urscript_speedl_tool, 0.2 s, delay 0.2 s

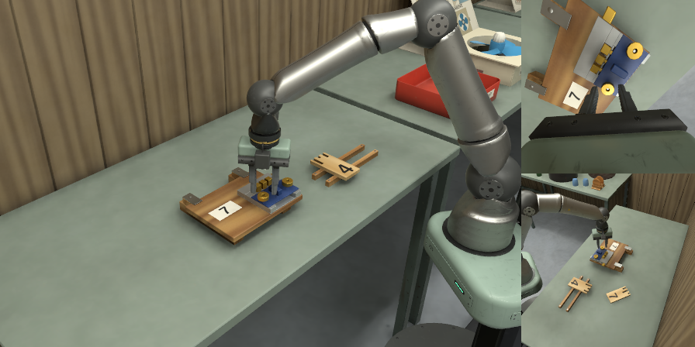R 8 732 1063, -1 100 -1, 99 1 -13, 37. Base. Camera 1641, 0 55 84, 100 0 0

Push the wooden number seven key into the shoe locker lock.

speedl(in_tool([0.214, 0.021, -0.019, 0.48, 0.02, -1.28]), a=5)
rq_move(77)
set_base([0.000, 0.000, 0.00])
